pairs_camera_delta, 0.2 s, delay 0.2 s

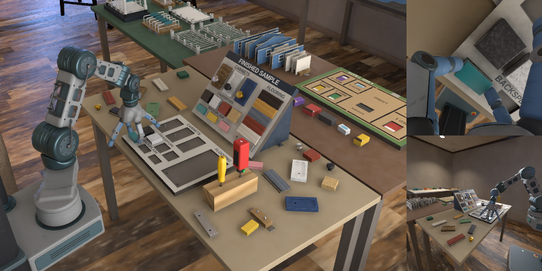R -286 -3 1903, 0 78 63, 56 52 -64, 54, tips 0 -36 157, 109 0 149, 0 37 157, -109 0 149. Base. Camera 1137, -1 -82 -58

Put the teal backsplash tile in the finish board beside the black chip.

position x=+0 y=+3 z=+2 rotation rx=-0.6 ry=+2.6 rz=-3.7 grip=-15 thumb thumb_x=+0 thumb_y=+3 thumb_z=-1 index index_x=+0 index_y=+0 index_z=+0 middle middle_x=+0 middle_y=-6 middle_z=-1 ring ring_x=+0 ring_y=+0 ring_z=+0
